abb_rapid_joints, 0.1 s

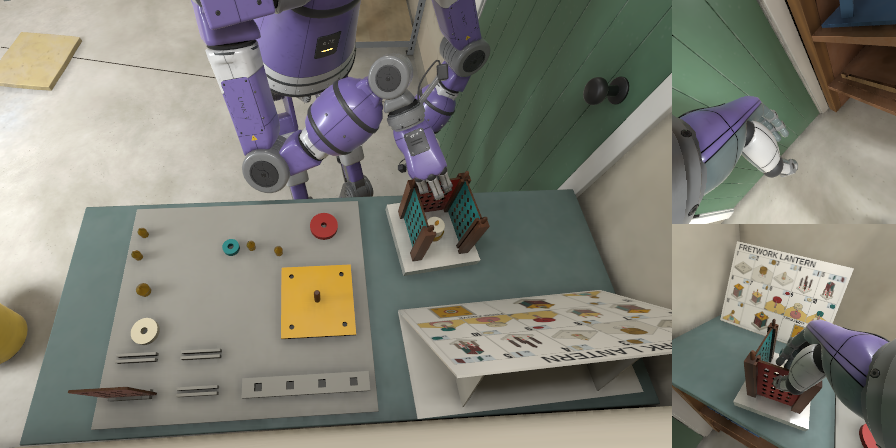R joints 50 6 -58 131 -10 -108 79, 398 72 958, 18 37 -91, 96 -28 7, 17, tips 14 31 125, 23 63 126, 6 63 126, -10 40 66. L joints 31 35 -96 62 -17 -55 158, 168 302 471, -5 -6 -100, -64 -77 8, 40, tips 15 -19 124, 21 -74 125, 4 -74 125, -12 -75 122. Torso joints 450. Base. Camera 682 -299 1572, -41 22 -89, 43 90 2
T_ROB_R: MoveAbsJ [49.7,6.4,-58.1,130.7,-10.5,-108.0,79.4], vmax, fine, tool0;
T_ROB_R: g_MoveTo 16.9;
T_ROB_R: Set_thumb [14.5,31.0,124.5];
T_ROB_R: Set_index [23.3,62.9,125.9];
T_ROB_R: Set_middle [6.1,62.9,125.7];
T_ROB_R: Set_ring [-10.0,40.3,66.1];
T_ROB_L: MoveAbsJ [31.1,34.9,-95.7,61.8,-17.4,-54.7,157.8], vmax, fine, tool0;
T_ROB_L: g_MoveTo 39.9;
T_ROB_L: Set_thumb [15.2,-19.2,124.1];
T_ROB_L: Set_index [20.9,-73.8,125.2];
T_ROB_L: Set_middle [4.1,-74.4,125.2];
T_ROB_L: Set_ring [-12.4,-75.1,121.7];
Set_torso [449.9];
Set_base [0.0,0.0,0.0];

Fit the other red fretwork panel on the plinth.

T_ROB_R: MoveAbsJ [52.3,4.0,-55.9,132.4,-9.0,-112.8,77.2], vmax, fine, tool0;
T_ROB_R: g_MoveTo 17.0;
T_ROB_R: Set_thumb [14.4,30.8,124.5];
T_ROB_R: Set_ring [-9.9,40.3,66.2];
T_ROB_L: g_MoveTo 40.2;
T_ROB_L: Set_thumb [15.4,-18.9,124.2];
T_ROB_L: Set_middle [4.1,-74.7,125.4];
T_ROB_L: Set_ring [-12.4,-75.0,121.7];
Set_base [0.0,0.1,0.0];
